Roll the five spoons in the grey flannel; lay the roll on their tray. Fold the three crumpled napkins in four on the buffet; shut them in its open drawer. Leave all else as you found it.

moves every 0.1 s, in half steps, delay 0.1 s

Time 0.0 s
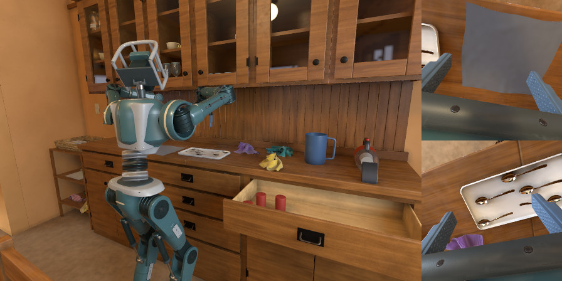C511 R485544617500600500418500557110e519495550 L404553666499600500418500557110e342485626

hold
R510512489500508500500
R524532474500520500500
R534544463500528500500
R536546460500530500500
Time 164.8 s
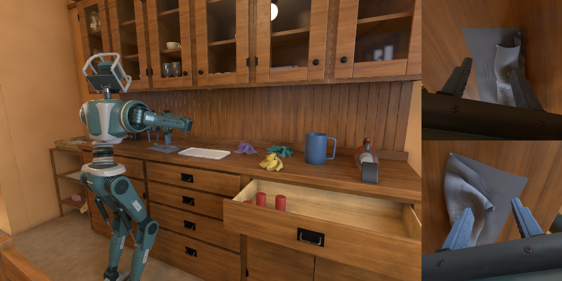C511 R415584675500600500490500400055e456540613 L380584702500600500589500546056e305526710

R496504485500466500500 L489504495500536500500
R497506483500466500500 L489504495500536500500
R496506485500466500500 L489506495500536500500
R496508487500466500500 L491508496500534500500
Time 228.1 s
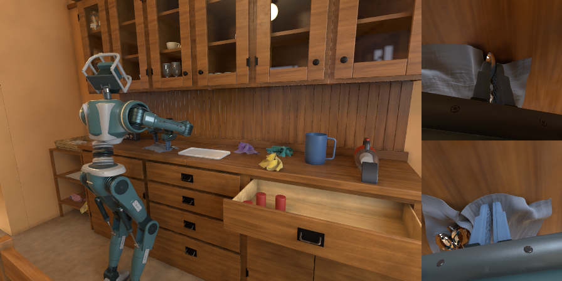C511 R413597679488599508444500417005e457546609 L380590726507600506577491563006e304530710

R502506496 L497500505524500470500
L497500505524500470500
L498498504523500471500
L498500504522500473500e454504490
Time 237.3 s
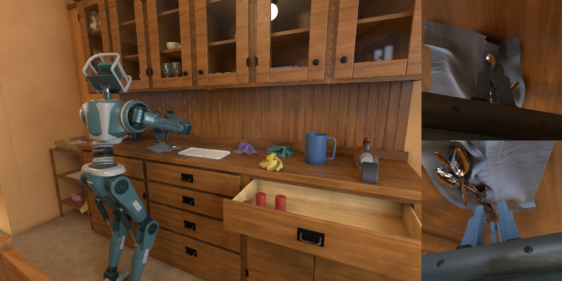C511 R404579697469589533427500432019e454545613 L387587718500600500577501564006e312529710

R493500510503496504500 L500496500
R493500510
R491500509504498502500 L500496500
R493500510504496502500
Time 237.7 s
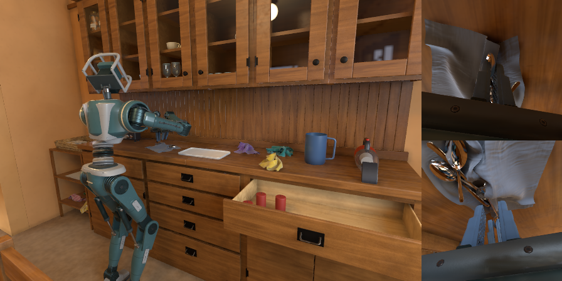C511 R402579699466588534428500430019e453546614 L386587718500600500577501564006e312528710

R493502510503496504500 L500496500
R493500510 L500496500
R491500509501496503500 L500496500
R491500509504496502500 L500496500
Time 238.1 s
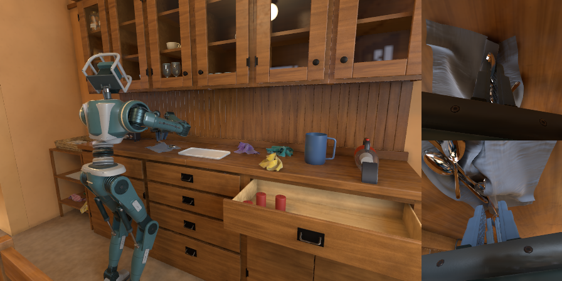C511 R400579701464587535430499429019e452547615 L386586718500600500577501564006e312528710

R493500510504496502500
R494500508503496504500 L500496500
R494500508
R491502509502498501500 L500496500
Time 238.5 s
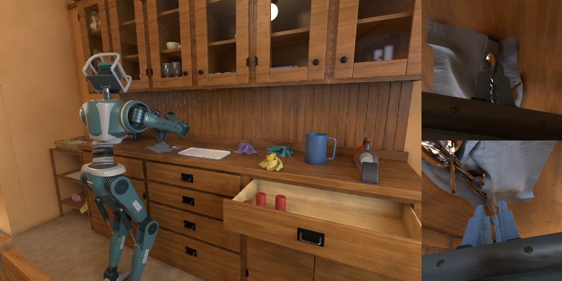C511 R399579703461585535432499426019e451547617 L386585718500600500577500564006e312528710

R491502509504496502500 Le502492501
R494504508 L501496498
R497506505
R498510504 L500500500
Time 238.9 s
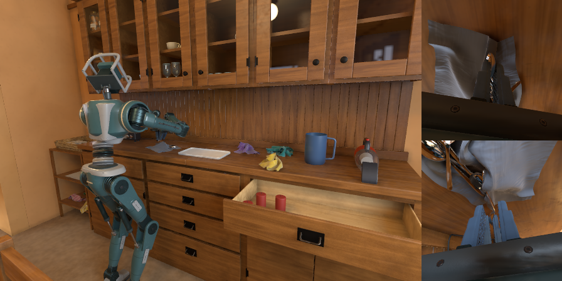C511 R397580705459584536434500425019e449548618 L386584718500600500577500564006e312527710

R499512502
R499512502
R497510501
R496510503
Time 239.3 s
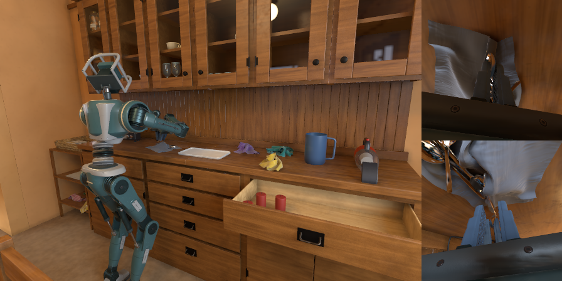C511 R397583705460584536434500425019e449549618 L386584718500600500577500564006e312527710

R496512503
R499512502
R499512502
R497512501
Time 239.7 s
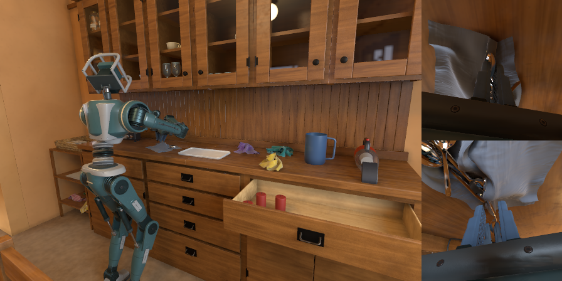C511 R396585706460584536434500425019e448550618 L386584718500600500577501564006e312527710

R497512501
R499510502
R499510502
R499508502
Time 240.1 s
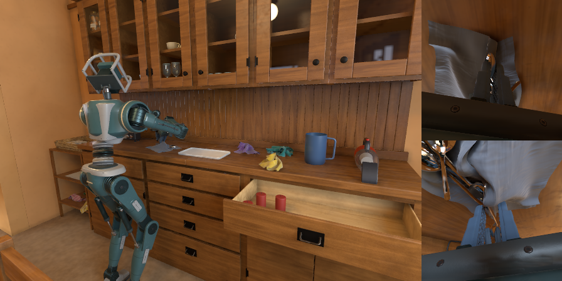C511 R396587706459584536434500425019e447551618 L386585718500600500577501564006e312527710

R499504502
hold
hold
hold
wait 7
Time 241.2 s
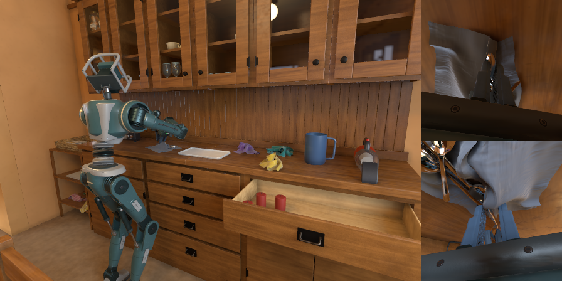C511 R396588706460584536434500425019e447552618 L386584718500600500577501564006e312527710

hold
hold
hold
hold
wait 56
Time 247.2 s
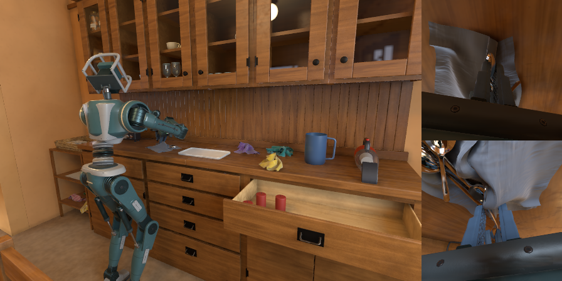C511 R396588706460584536434500425019e447552618 L386584718500600500577501564006e312527710

hold
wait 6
L500500500498500499492
hold
hold
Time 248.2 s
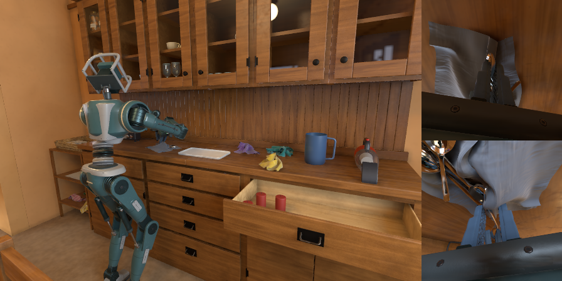C511 R396588706460584536434500425019e447552618 L386585718500600499577501564006e312527710

hold
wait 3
L501498498
hold
hold
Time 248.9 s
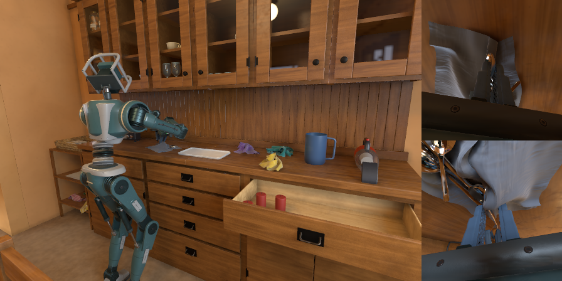C511 R396588706460584536434500425019e447552618 L386584718500600499577501564006e312527710

hold
R500500500500500500497
R500500500500500500496
hold
